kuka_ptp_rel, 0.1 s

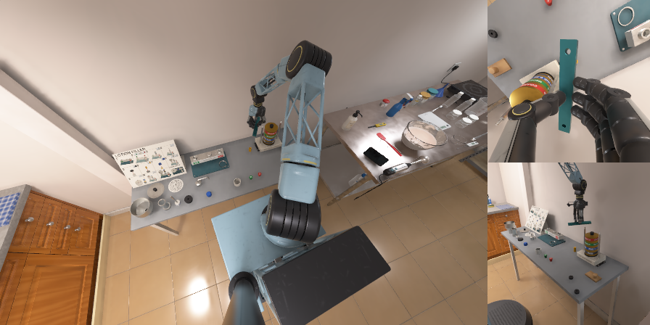R joints 35 63 25 82 -34 42 -52, 789 -257 307, 1 0 -100, 57 82 0, 9, tips 0 -17 174, 30 16 177, 0 16 177, -30 15 177. Torso joints 845. Camera 3 177 1201, 48 -20 -85, -39 -92 0

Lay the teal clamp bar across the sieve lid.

PTP_REL {A1 0.22, A2 -0.36, A3 -0.88, A4 -0.25, A5 1.49, A6 0.10, A7 3.17}
GRIP(0.0)
